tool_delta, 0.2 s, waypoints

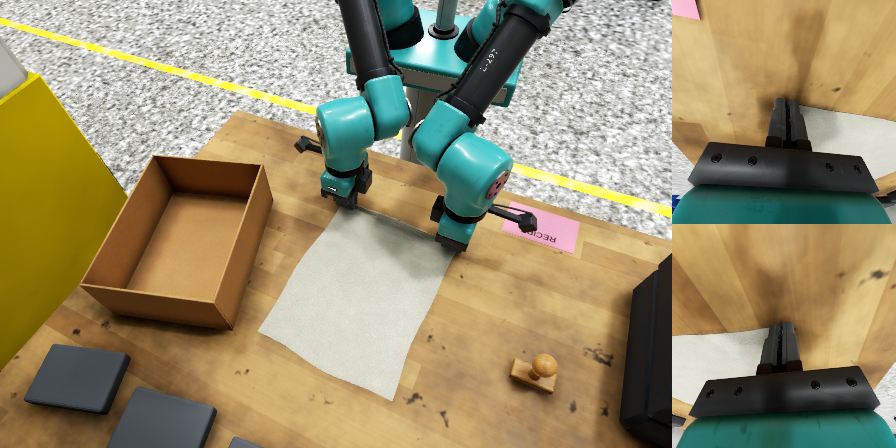R -15 652 518, 0 100 0, 46 0 89, 2. L 178 652 414, 0 100 0, -46 0 -89, 2. Camera 671, -4 82 58, 100 5 0

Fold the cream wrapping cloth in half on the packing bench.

R501508459500500500498 L498491458500500500498
